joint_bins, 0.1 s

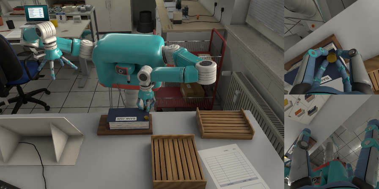R joints 101 84 -57 115 -57 108 51, 357 -302 1063, -1 2 -100, -98 -19 1, 126, tips 0 -72 124, 96 0 109, 0 72 124, -96 0 109. L joints 91 56 -77 135 -87 83 -149, 320 154 844, 1 1 -100, -41 91 0, 29, tips 0 22 122, 21 0 122, 0 -21 123, -21 0 123. Torso joints 320. Base. Camera 1230 325 1583, -80 -17 -57, -19 98 -2

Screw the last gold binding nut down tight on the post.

128 128 128 128 128 128 128 255 128 128 128 128 128 128 128 128 128 128 128 128 128 129 128 130 126 128 172 75 128 129 129 129 128 129 128 128 128 128 128 128 128 128 128 128
